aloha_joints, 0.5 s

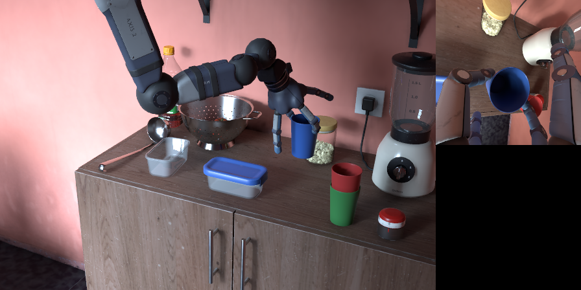R joints 46 11 100 -33 -74 110, 393 -302 216, 49 -30 -81, -53 -85 -1, 65, tips 0 -42 146, 96 0 142, 0 39 147, -96 0 142. Torso joints 610. Base. Camera -954 -729 790, 81 41 -41, 45 -89 1
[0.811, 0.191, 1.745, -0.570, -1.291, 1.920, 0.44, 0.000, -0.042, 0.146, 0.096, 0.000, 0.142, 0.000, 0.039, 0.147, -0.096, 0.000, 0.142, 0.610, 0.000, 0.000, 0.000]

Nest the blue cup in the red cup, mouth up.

[1.034, 0.359, 1.697, -0.884, -1.389, 2.252, 0.34, 0.000, -0.035, 0.145, 0.093, 0.000, 0.144, 0.000, 0.029, 0.144, -0.093, 0.000, 0.144, 0.610, 0.000, 0.000, 0.000]
